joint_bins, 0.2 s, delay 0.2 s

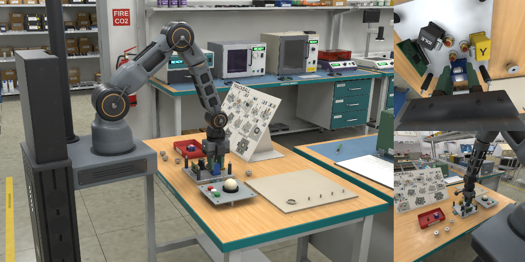R joints 7 43 117 1 20 88, 446 -49 53, 1 0 -100, 99 -10 1, 29. Torso joints 555. Base. Camera -353 -1328 666, 47 83 -30, 87 -49 0

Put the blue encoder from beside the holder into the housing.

128 128 128 128 128 128 116 128 128 128 128
